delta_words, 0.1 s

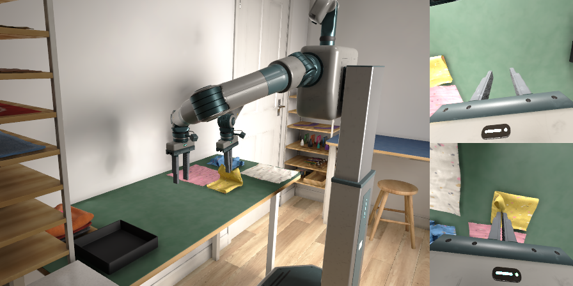R 82 533 1616, 8 99 11, -59 14 -79, 5. L -133 489 1347, 1 100 0, -60 1 -80, 50. Base. Camera 1396, 1 24 97, 100 -2 0

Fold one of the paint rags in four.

R left 16 down 13 near 21 tipaway 2 tipright 1 close 5 L right 0 B500500500
